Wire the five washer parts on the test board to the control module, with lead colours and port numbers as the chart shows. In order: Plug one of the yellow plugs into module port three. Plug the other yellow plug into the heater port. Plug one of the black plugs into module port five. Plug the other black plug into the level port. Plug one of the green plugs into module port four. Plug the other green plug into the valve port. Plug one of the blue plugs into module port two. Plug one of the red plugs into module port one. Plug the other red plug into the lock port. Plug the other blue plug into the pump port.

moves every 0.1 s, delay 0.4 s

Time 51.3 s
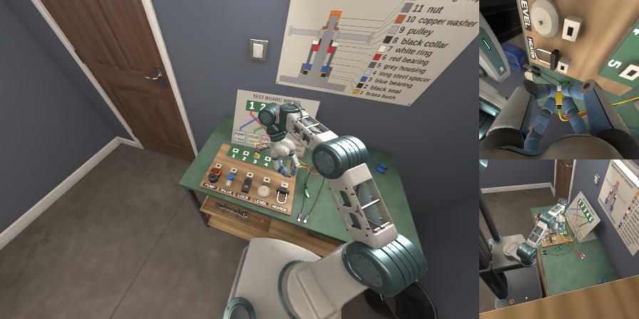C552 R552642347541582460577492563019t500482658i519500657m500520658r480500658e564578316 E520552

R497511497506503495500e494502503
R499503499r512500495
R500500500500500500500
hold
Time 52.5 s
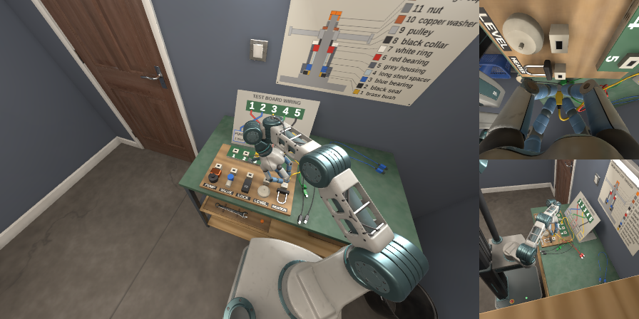C552 R548648343557579475577459549019t500482658i519500657m500520658r481500658e556585314 E520552

hold
hold
hold
Rm500485493
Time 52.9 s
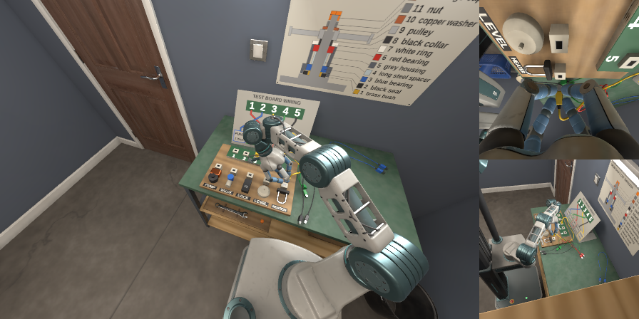C552 R548648343557579475577459549019t500482658i519500657m500519658r481500658e556585314 E520552

hold
hold
hold
Rr514500493
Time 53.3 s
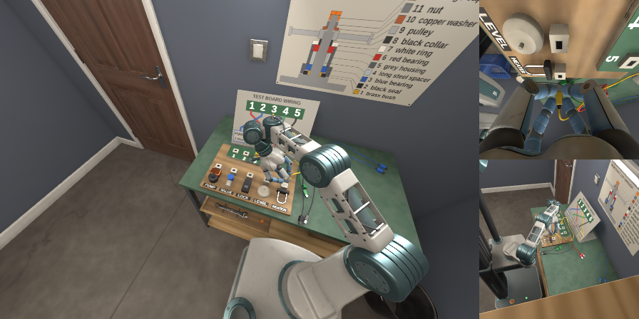C552 R548648343557579475577459549019t500482658i519500657m500519658r481500658e556585314 E520552

hold
hold
R501506500500503498500
R502511500499506497500m500484492
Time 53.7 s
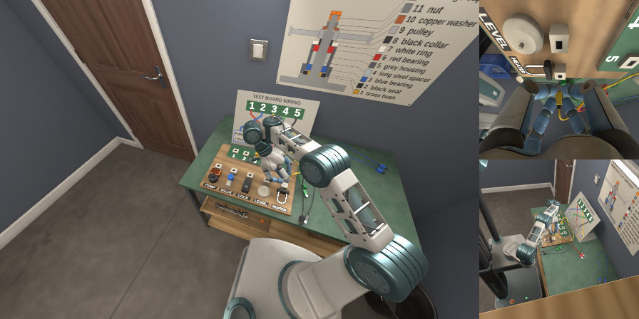C552 R548648343557579475577459549019t500482658i519500657m500519658r481500658e556585314 E520552

R502513500499505497500
R501511500500503498500
R500508500r514500493
R499506501
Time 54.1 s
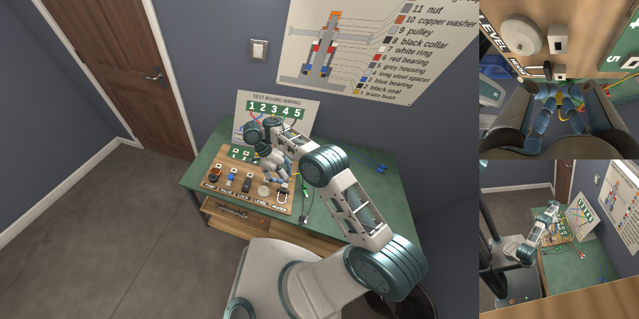C552 R548649343557577473578458546019t500482658i519500657m500519658r481500658e556586314 E520552

R499505500
R499504500r515500493
R499504500
R499505501m500483492
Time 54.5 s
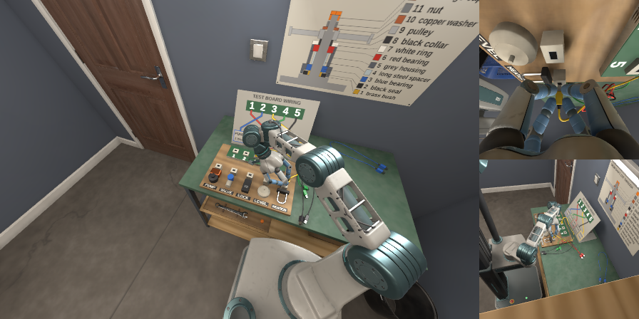C552 R549653343558576471579456543019t500482658i519500657m500519658r481500658e555589316 E520552

hold
R499504500
hold
hold
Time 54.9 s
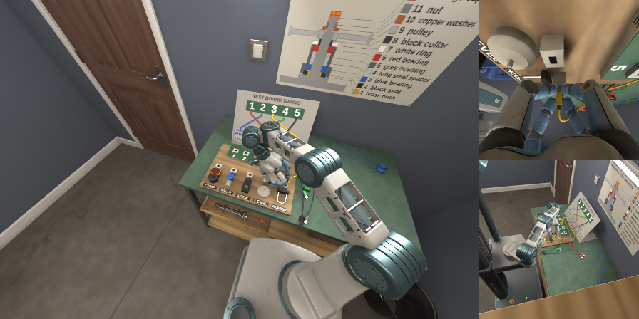C552 R548655344558576471579456543019t500482658i519500657m500519658r481500658e555591317 E520552

hold
Rr516500492
hold
hold
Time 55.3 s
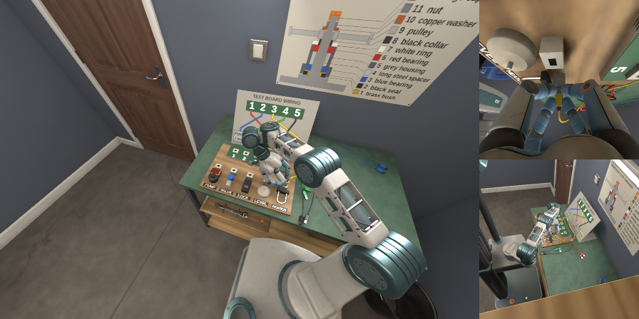C552 R548655344558576471579456543018t500482658i519500657m500519658r480500658e555591317 E520552

hold
hold
hold
Rr513500494
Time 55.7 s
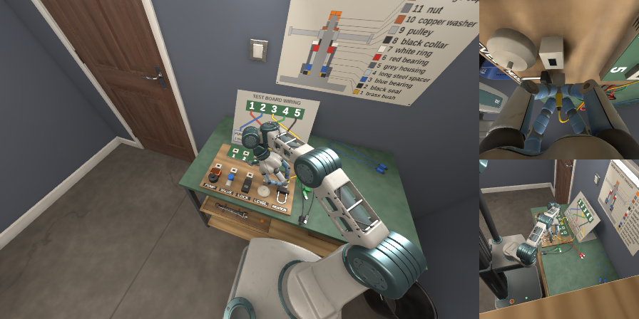C552 R548655344558576471579456543018t500482658i519500657m500518657r482500657e555591317 E520552

R499501500
R500496499r513500494
R501491499
R502486499m500485492
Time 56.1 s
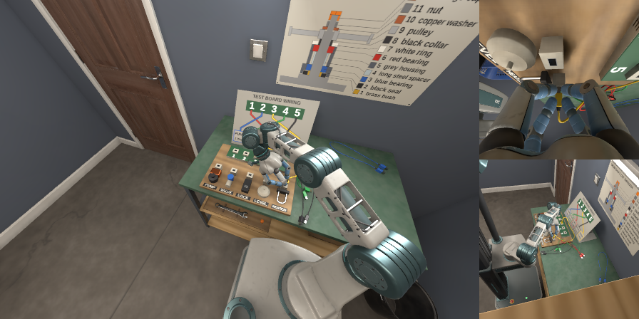C552 R548655344558576471579456543017t500482658i519500657m500518657r483500657e555591317 E520552

R501486500
R501489500
R500492500e500491501
R500495500e500492501
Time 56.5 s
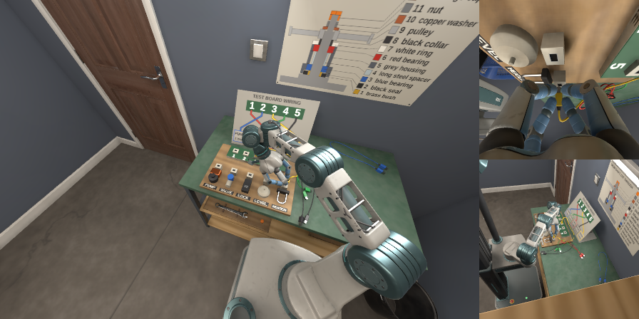C552 R548653343558576471579456543018t500482658i519500657m500519658r482500657e555589316 E520552

hold
Rr514500493
hold
Rm500483491
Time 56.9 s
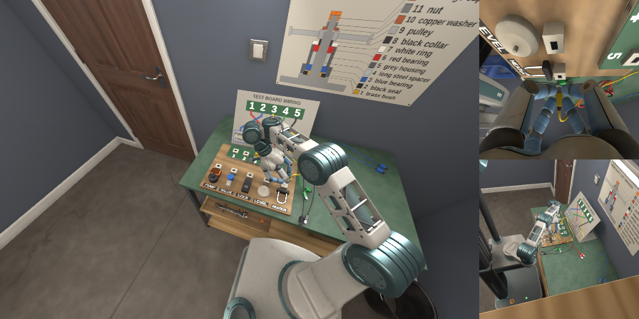C552 R549649343558576471579457543019t500482658i519500657m500519658r481500658e556585316 E520552

hold
hold
hold
hold
R501506499501496500500e499503500
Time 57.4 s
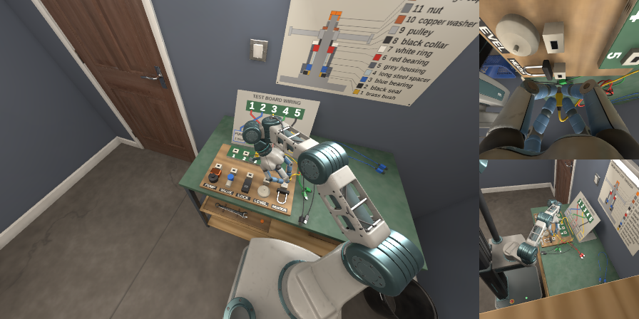C552 R549648343558576471579457543019t500482658i519500657m500519658r481500658e556585316 E520552

R501511497502492500500e497505500
R500513497502493500500e496506502
R499512499501496500500m500483491e496507504
R499509500
R500505500
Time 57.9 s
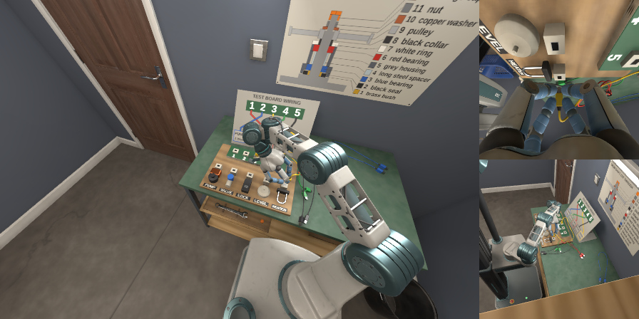C552 R549650343559576474577456546019t500482658i519500657m500519658r481500658e555585316 E520552

R500504500
R499505501m500482491
R498505501
R498504501m500482490r514500492
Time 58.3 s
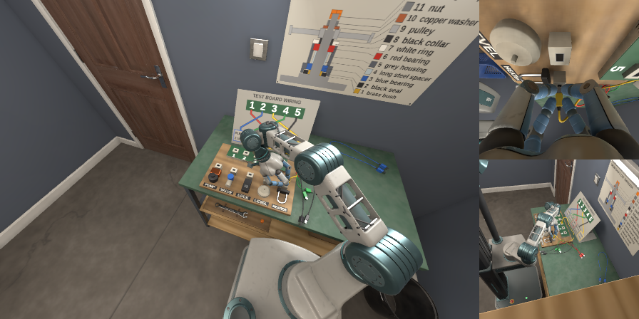C552 R549654343560577478575456550019t500482658i519500657m500519658r481500658e554587317 E520552

hold
R499502500r515500492
hold
Rr515500493
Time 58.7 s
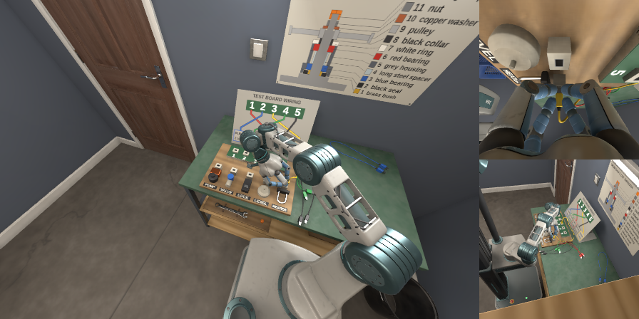C552 R548655343560577478575455549019t500482658i519500657m500519658r481500658e554589318 E520552

hold
hold
R499500500503500507500t500506500i495500500m500495498r504500499
R499500500505499514500m500499500r501500500
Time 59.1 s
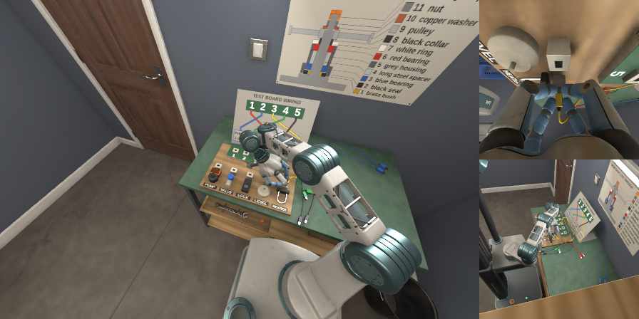C552 R548656343560577478575455549018t500482658i519500657m500519657r481500657e553589318 E520552

R500500499506500516500t500506500i495500500m500499500r499500500e521505477
R499501500505500516500t500506500i495500500m500499500
R499502500504500513500t500506499i495500500r501500499
R500503500503500509500t500495500i507500500m500499499e511507486
R500502500502500505500t500487500i514500499m500506499r496500499
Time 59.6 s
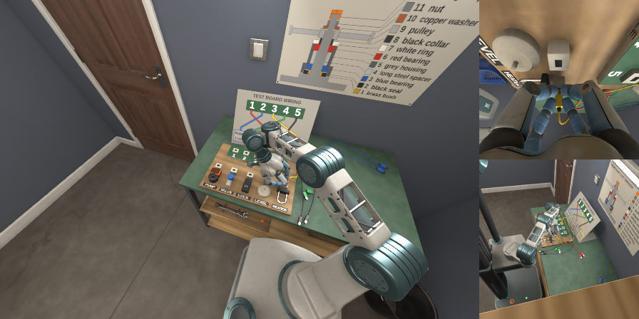C552 R548656343553583482578461548015t500486658i516500658m500520658r479500658e557589315 E520552

Ri513500499m500507499r495500499
Rt500489500m500507499r494500500
Rt500494499m500503500r497500500
Rm500500501r499500500
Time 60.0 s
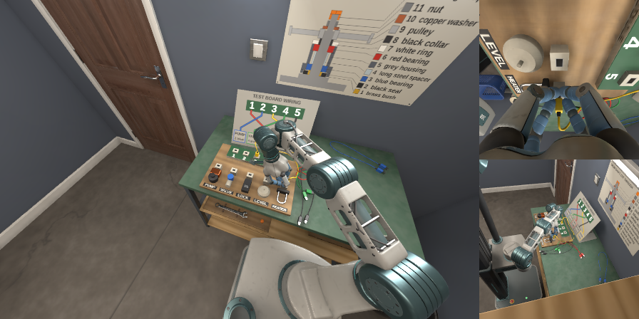C552 R547657343537592487584473546012t500489658i513500658m500521658r478500658e563593308 E520552

R501500500m500499500r501500500
hold
R501498499500500501500e502501495
R504493498502500507500e510501487
